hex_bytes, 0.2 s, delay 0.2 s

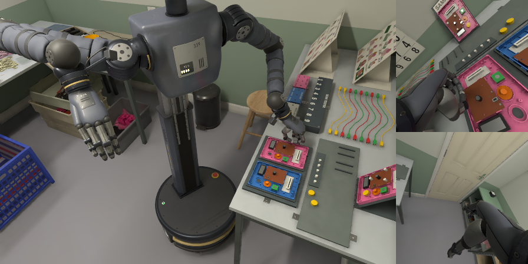R -267 475 504, 0 100 0, 51 0 -86, 96, tips 15 -12 123, 21 106 124, 4 106 125, -13 107 122, -28 104 102. L 359 903 864, 0 100 0, -89 0 45, 0, tips 18 -35 106, 19 -56 108, 6 -45 64, -10 -43 57, -22 -42 52. Base. Camera 1740, -5 68 73, 100 7 0

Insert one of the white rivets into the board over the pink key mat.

800800800800800800000800800800800800800800800800800800800800800800800800800800800800FFF7FE7ED7F97FD80D800800800800800800800800800800800800800
